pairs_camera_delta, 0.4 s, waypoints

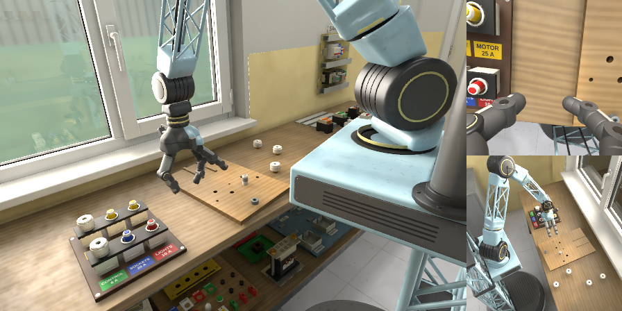R -139 77 828, 5 91 41, 73 -31 61, 50, tips 0 -37 175, 30 125 157, 0 36 178, -30 125 157. Camera 544, -5 -91 -41

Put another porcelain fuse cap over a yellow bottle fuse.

position x=+83 y=-38 z=+71 rotation rx=-1.5 ry=-25.4 rz=-11.9 grip=-1 thumb thumb_x=+0 thumb_y=+0 thumb_z=+0 index index_x=+0 index_y=+0 index_z=+0 middle middle_x=+0 middle_y=+0 middle_z=+0 ring ring_x=+0 ring_y=-1 ring_z=+1
